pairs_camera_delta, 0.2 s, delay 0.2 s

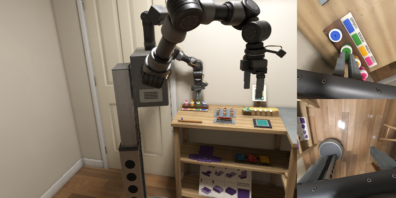R 385 -33 870, 8 94 32, -5 32 -95, 110. L 425 -10 2006, 8 94 32, -89 21 -40, 9. Base. Camera 1611, -8 -94 -32

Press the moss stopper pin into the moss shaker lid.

L: position x=+2 y=+16 z=+6 rotation rx=+0.1 ry=+0.0 rz=-0.1 grip=-9 | base forward=+0 left=+0 turn_left=+0.0
